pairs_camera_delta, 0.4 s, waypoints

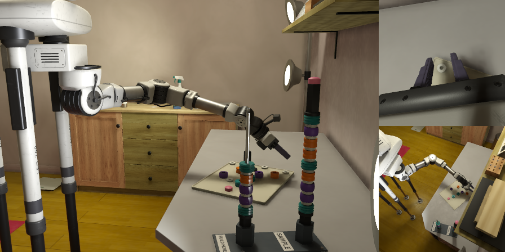R 376 111 1415, 75 65 13, 0 20 -98, 35. Base. Camera 499, -1 -98 -21

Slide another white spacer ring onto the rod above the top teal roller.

position x=+7 y=+30 z=+18 rotation rx=+0.1 ry=-0.4 rz=-0.3 | base forward=+0 left=+0 turn_left=+0.0
